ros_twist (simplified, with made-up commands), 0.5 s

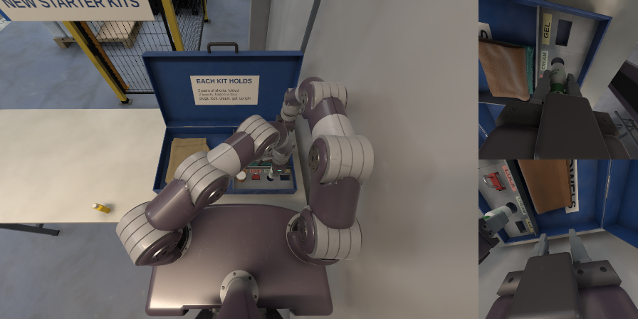R 544 -210 1006, -1 0 -100, 100 0 -1, 42. L 384 -170 926, 0 0 -100, -100 1 0, 33. Base. Head 0 62. Camera 8 -2 1753, 47 0 -88, 0 -100 0

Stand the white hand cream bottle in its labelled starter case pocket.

right_twist: {linear: {x: 0.000, y: 0.000, z: 0.000}, angular: {x: 0.00, y: 0.00, z: 0.00}}
right_gripper: {position: 0.042}
left_twist: {linear: {x: 0.000, y: -0.001, z: -0.041}, angular: {x: 0.00, y: 0.00, z: 0.00}}
left_gripper: {position: 0.028}
cmd_vel: {linear: {x: 0.000, y: 0.000}, angular: {z: 0.000}}
head: {pan: 0.00, tilt: 0.00}
